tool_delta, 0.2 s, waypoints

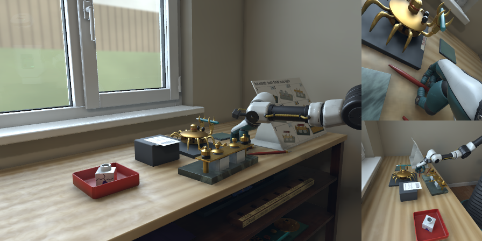R 223 321 1075, 0 100 0, -45 0 89, 1, tips 17 34 107, 18 57 108, 6 44 74, -10 40 66, -21 39 60. Base. Camera 317, 0 18 98, 100 2 0

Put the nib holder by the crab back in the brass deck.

R500499502500500500499t501501498i501497498m500500497r500500497l500500498 B500500500
